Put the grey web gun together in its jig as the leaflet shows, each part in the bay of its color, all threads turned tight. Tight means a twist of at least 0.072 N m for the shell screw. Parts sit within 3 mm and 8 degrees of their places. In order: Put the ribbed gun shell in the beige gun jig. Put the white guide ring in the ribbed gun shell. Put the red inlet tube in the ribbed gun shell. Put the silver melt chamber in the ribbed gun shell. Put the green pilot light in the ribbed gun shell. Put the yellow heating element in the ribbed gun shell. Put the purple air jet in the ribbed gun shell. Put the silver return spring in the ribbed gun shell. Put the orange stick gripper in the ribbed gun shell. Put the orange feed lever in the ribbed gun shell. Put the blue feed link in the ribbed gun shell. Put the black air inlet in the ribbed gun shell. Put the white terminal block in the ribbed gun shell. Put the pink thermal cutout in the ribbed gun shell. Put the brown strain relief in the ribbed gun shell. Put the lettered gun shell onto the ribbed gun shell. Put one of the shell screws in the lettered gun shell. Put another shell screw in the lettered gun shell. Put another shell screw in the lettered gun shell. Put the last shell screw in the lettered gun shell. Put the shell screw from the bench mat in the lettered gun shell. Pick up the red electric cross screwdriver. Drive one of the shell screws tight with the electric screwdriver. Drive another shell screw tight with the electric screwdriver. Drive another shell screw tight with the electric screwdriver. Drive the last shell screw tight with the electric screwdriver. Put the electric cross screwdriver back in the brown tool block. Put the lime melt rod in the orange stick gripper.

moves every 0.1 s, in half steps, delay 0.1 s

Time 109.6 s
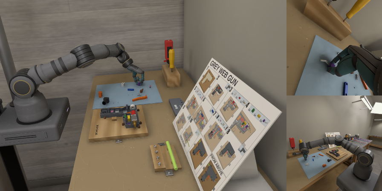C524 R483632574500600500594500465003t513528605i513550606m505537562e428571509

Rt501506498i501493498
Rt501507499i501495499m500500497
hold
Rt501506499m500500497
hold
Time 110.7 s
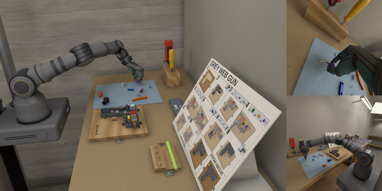C524 R482628574500600500595500467002t513528605i514549606m505537556e428569507

R407486483504426500500
R426494486504420502500
R454498489502418502500e496496412
R496500494502418502500
R534500499504418502500
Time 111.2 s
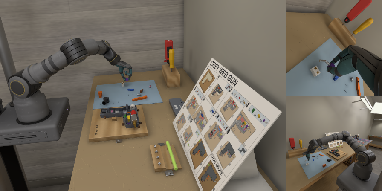C524 R466624572500600502598500520002t513528605i514549606m505537556e426561487

R568500502504420502500
R588502506504424502500
R584510506504436500500
R566522504502452500500
R540534501502470500500
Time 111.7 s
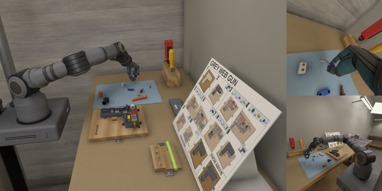C524 R477624573496600503572500569002t513528605i514549606m505537556e430572480

R520536499
R508528498
R502514498
hold
hold
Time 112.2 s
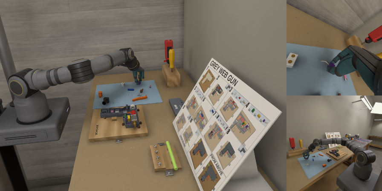C524 R483630573496600503563500578002t513528605i514549606m505537556e432579481

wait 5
R500506498
R498512498
R498512498
hold
hold
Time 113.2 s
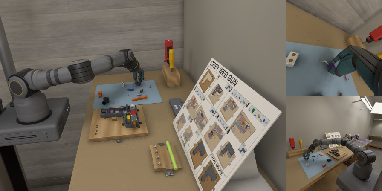C524 R482632573496600503563500578002t513528605i514549606m505537556e432579481

hold
Rt501505499i500496499
Rt500502500i500499500
Rt500499500i500501500
Rt500498500
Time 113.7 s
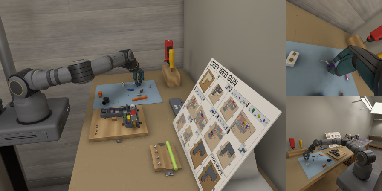C524 R482632573496600503563500578002t513528605i513550606m505537556e432579480

Rt500498500i500502500
Rt500497500i500502500
Rt500495500i500506500m500500501
Rt500496500m500500502
Ri499504500
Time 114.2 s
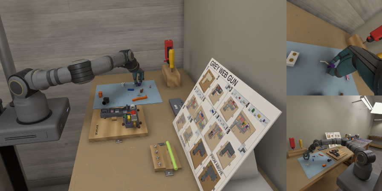C524 R482632573496600503563500578009t513523605i513554606m505537557e432579480

Rm500500502
Rm500500502
hold
R500498500m500500502
R500488500m500500502
R500476500
R500468498m500500502
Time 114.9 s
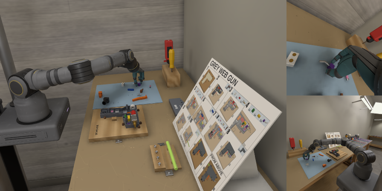C524 R482632573496600503563500578012t513522605i513557606m505537561e432579481

R500466498
R502458498e498492500
R500448498
R500442500
R500446498
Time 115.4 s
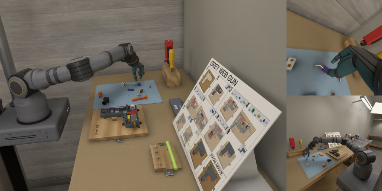C524 R482624573496600503563500578012t513522605i513557606m505537562e431577481

R500462500
hold
hold
hold
hold
B501504500
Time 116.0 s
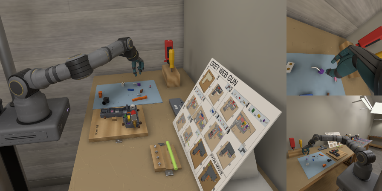C524 R482617573496600503563500578012t513522605i513557606m505537563e431574481

B505516500
B510531501
R502502506498500500500 B514540501
B513539501
B509529501
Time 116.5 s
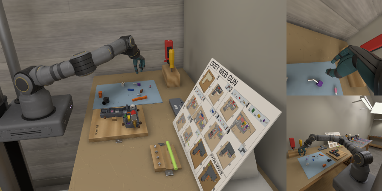C524 R484617581496600504562500578012t513522605i513557606m505537563e433574492

hold
hold
hold
hold
hold
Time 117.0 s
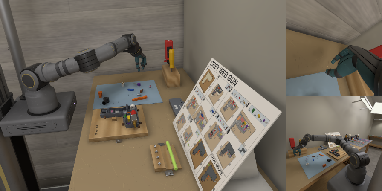C524 R486617591496600503562500578012t513522605i513557606m505537563e435574500

hold
hold
R512496510500514500500t500504500i500497500
R521494519500534500500t500505499i500494499m500500499
R512494514498564498500t500503500i500497500m499500500
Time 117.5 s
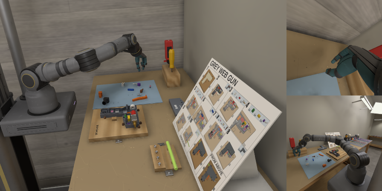C524 R487617593496600503565500576010t513524605i513555606m505537563e435574501

R496498496498590498500i500499500m499500500
R484498482498608498500m500500501
R477500477500616498500e477448551
R477500475500620498500e482466565
R477500475498620498500e486484576
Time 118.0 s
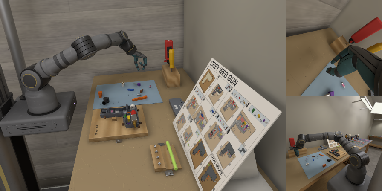C524 R486617592498600503598501518007t513525605i513553606m505536563e431563509

R477498475498620498500e488498586
R475500475496620500500e491514590
R475502475496620500500m500500499e491528592
R475504475496620502500e489538592
R473504473496620502500e481538595
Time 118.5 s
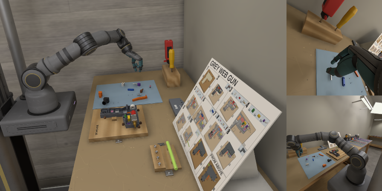C524 R481617586501600502578500437007t513525605i513553606m505537563e429562526

R473506471498618502500e475534591
R477510459498612502500e476528569
R485520450500598502500e489524540
R491536456500568502500e499518518
R495550472500538500500
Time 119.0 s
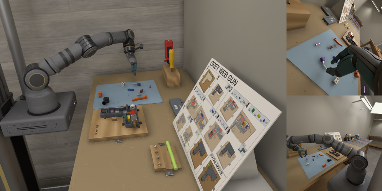C524 R477620579500600500509500400007t513525605i513553606m505537562e425569541

R498542486
hold
hold
hold
hold
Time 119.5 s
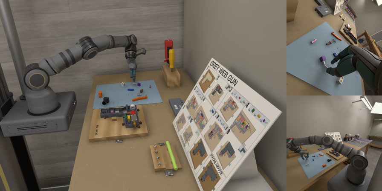C524 R476626576501600500498500400007t513525605i513553606m505537562e426571542

R500512496500492502500
R500526494500486502500
R500536494500486502500
R500534494
R500524496
hold
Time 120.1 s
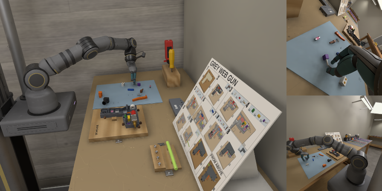C524 R476631576499600500504500400007t513525605i513553606m505537562e426571540

hold
Rt500504500i501496500
Rt500506500i501494500
Rt500507500i501493500
Rt500506499i501492499
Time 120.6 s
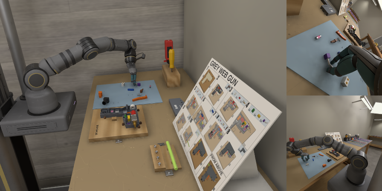C524 R476632576500600500505500400004t513528605i513552606m505537562e427571540

Rt500506500i501491499
Rt500503499i501494498
Ri501493498m500500499
Rm500500498
Ri501494498
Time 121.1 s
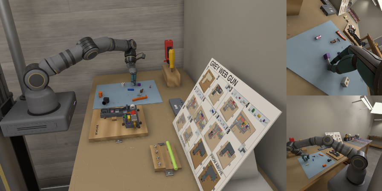C524 R476632575500600500505500400000t513533605i513548606m505537562e427571540

Rm500500498
hold
hold
R500486500
R500472500
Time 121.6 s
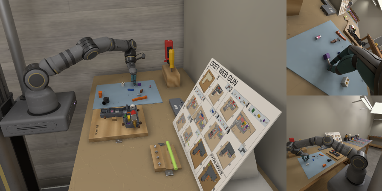C524 R476632575500600500505500400000t513532605i513547606m505537559e427571540

R500472500
R500482498
hold
R500496498
hold
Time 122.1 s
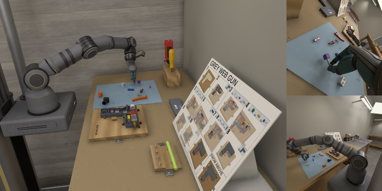C524 R476629576499600500505500400000t513532605i514546606m505537559e426570540

Rt501504499i501497499
R500486498
R500462498
R504442484500492500500
R509436460500478502500
R518444423498460504500
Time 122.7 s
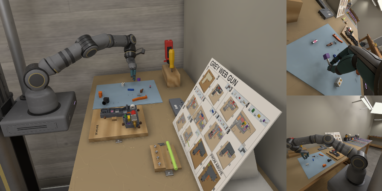C524 R476624575499600500506500400000t513532605i514547606m505537559e426567539

R525458389498440508500
R530472365496428508500
R530478353494420508500
R530482349492420508500
R526484349490418506500
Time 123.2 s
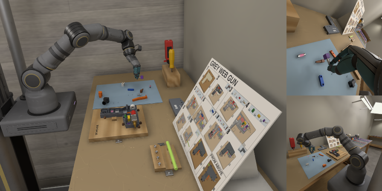C524 R481615554496600497545500411000t513532605i514547606m505537559e421549518

R522486349490418506500
R516490347490418506500
R508494346490418504500
R502498346490418502500
R496502346490418500500
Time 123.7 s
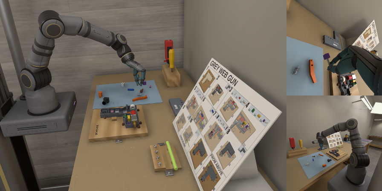C524 R485613525495599489584498447000t513532605i514547606m505537559e403535499

R490508346490418500500
R488508372492434498500
R492502418494458498500
hold
hold
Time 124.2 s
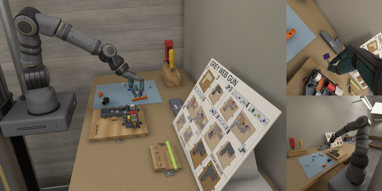C524 R484614495503598482600497499000t513532605i514547606m505537559e387531491

R502500498
hold
R502498498
R502482500
R500466500
R500456500
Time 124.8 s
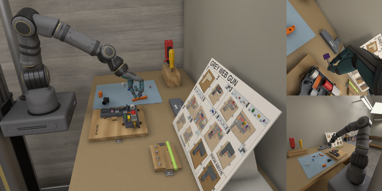C524 R484613493504598481600497504000t513532605i514547606m505537559e387531489

R500458498
R502470498
hold
hold
hold
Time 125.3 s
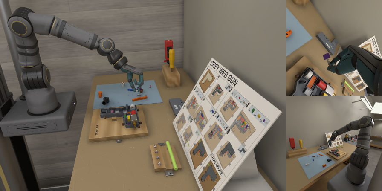C524 R484606493504598481600497504000t513532605i514547606m505537559e384531489

hold
R500500500
R502500500
R512494490498500494500
R533482465495498482500
R556466436489496466500e506502492
R572456418487490456500e510506488
R568456418485484456500e510506488
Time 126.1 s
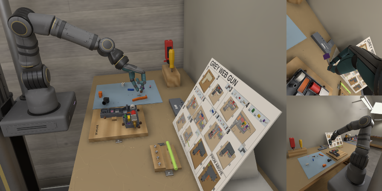C524 R487604490510597479600491505000t513532605i514547606m505537559e384531488

R550464435487482466500
R529478457491486478500
hold
hold
hold
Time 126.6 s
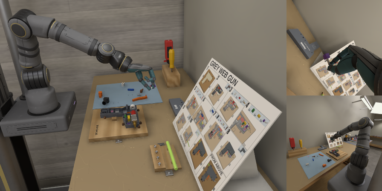C524 R499597475536590474593468516000t513532605i514547606m505537559e386532486

R502498500
hold
hold
R504498496498498498500
R510494484496492494500
R513488472492484488500e508500504
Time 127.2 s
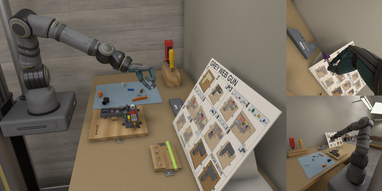C524 R499596475537589473593467517000t513532605i514547606m505537559e386532487

R513486464492476486500e510500506
R507486466490474488500e510498512
R501492476494480494500e506500508
R500496486496488498500
hold
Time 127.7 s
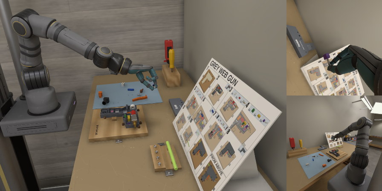C524 R501594469547584474586462533000t513532605i514547606m505537559e387532488

hold
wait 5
R500500502
hold
hold
hold
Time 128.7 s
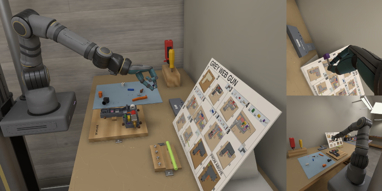C524 R501594469547584475586462534000t513532605i514547606m505537559e388532488

hold
R502500498
R502500496500496502500
R498500492500492506500
R494502488500486512500
R483508480501476520500
R461522469499466530500
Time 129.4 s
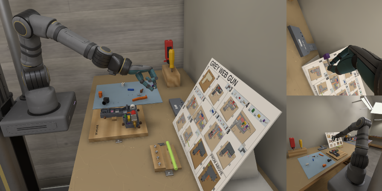C524 R500594467546586477585465538000t513532605i514547606m505537559e388532488

R429542454495456540500e518508491
R396558443491454544500e510504494
R378560439489460542500e502500498
R393546451491472532500
R431526470
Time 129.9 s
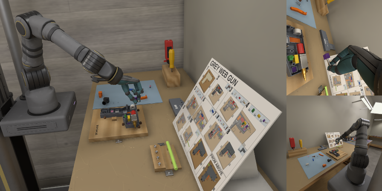C524 R485602459529594484578487561000t513532605i514547606m505537559e391533487

hold
R492504496
R498502498500500502500
R500500500
hold
R502506500
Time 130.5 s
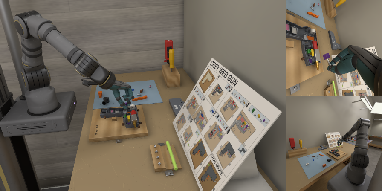C524 R476606455522596483575495566000t513532605i514547606m505537559e390533487

R502526500
R502548500
R502564500
R502568500
R502560500
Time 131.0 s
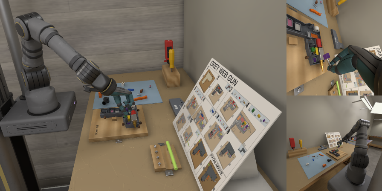C524 R476612455521596483575495566000t513532605i514547606m505537559e391534485

R502544500
R500524502
hold
R500502500
hold
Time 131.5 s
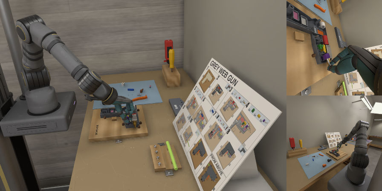C524 R476621455521596483575495566000t513532605i514547606m505537559e393536481

hold
R502504498500502500500
R502510498
R502512498
R500510500
R500506500
hold
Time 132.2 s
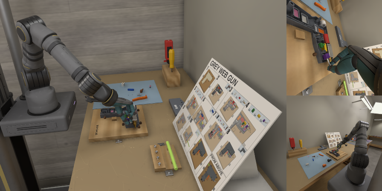C524 R476622455521596483575495566000t513532605i514547606m505537559e394537481

R498502502
R496500504
R496502504502500504500
R500502502504500508500
R506506498512500518500
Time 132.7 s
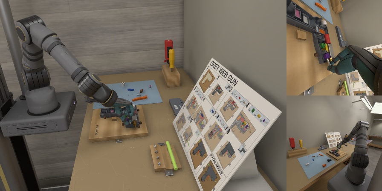C524 R476623455521596483575495566000t513532605i514547606m505537559e393537481

R510508494519500527500
R510510492523500531500
R510512492523502531500
R508512494517502526500
R506510496511500518500
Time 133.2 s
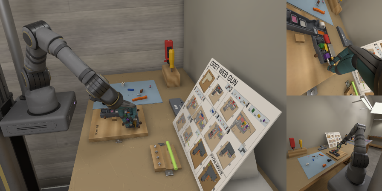C524 R477625454504600496576500565000t513532605i514547606m505537559e400542477

R504506498506500510500
hold
hold
hold
R498488502492500492500
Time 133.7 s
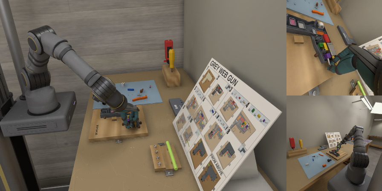C524 R477626454496600501576502565000t513532605i514547606m505537559e404546475

R498478504482500483500
R494472508465500467500
R492472510455500457500
R490482506463500465500
R492492502477500481500
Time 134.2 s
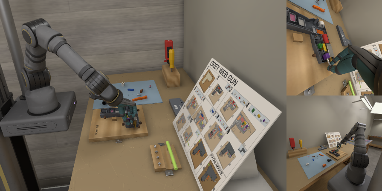C524 R477623454508599489576501565000t513532605i514547606m505537559e397538481

R498498500
hold
hold
R500502500508500504500
R500506498514502506500
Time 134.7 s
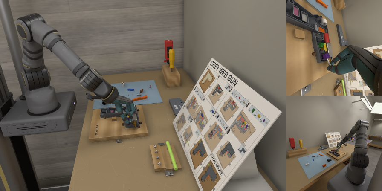C524 R476621455520595476576501565000t513532605i514547606m505537559e393535484

R500510498
R502510498508500502500
R502506500
R500504502502500500500
R496502504
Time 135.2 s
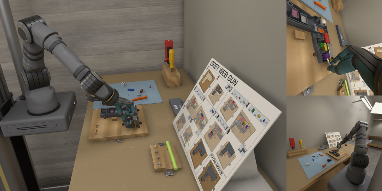C524 R476623455518597482577498564000t513532605i514547606m505537559e394537481

R494502504
R496502504502500502500
R500502500504500508500
R506504498512500518500
R510508496521500527500
